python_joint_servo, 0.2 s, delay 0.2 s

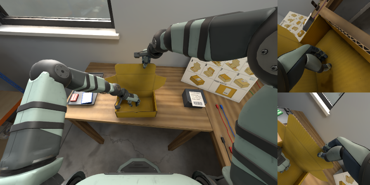R joints 156 -10 14 95 -3 -21 12, 567 -31 291, 1 12 -99, 98 17 3, 0, tips 14 34 104, 18 44 106, 3 42 105, -10 40 102. L joints 113 9 21 92 -15 -15 -77, 499 32 15, 2 -1 -100, -17 98 -2, 20, tips 13 -23 104, 18 -55 105, 3 -56 105, -10 -57 102. Torso joints 747. Base. Head 0 52. Camera 127 0 624, 62 0 -78, 0 -100 0
right.servo_j([2.728, -0.166, 0.248, 1.651, -0.057, -0.359, 0.212])
right.gripper.move(0.000)
right.move_thumb(0.014, 0.034, 0.104)
right.move_index(0.018, 0.044, 0.106)
right.move_middle(0.003, 0.042, 0.105)
right.move_ring(-0.010, 0.040, 0.102)
left.servo_j([1.975, 0.163, 0.371, 1.603, -0.258, -0.267, -1.342])
left.gripper.move(0.020)
left.move_thumb(0.013, -0.023, 0.104)
left.move_index(0.018, -0.055, 0.105)
left.move_middle(0.003, -0.056, 0.105)
left.move_ring(-0.010, -0.057, 0.102)
torso.move(0.747)
base.move(0.000, 0.000, 0.000)
head.move(-0.001, 0.900)

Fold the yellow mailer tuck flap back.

right.servo_j([2.718, -0.167, 0.246, 1.633, -0.056, -0.369, 0.212])
right.move_thumb(0.017, 0.064, 0.086)
right.move_index(0.016, 0.024, 0.096)
right.move_middle(0.004, 0.033, 0.100)
right.move_ring(-0.009, 0.035, 0.100)
left.servo_j([1.946, 0.167, 0.367, 1.588, -0.266, -0.263, -1.356])
left.gripper.move(0.025)
left.move_thumb(0.010, -0.017, 0.105)
left.move_middle(0.003, -0.055, 0.105)
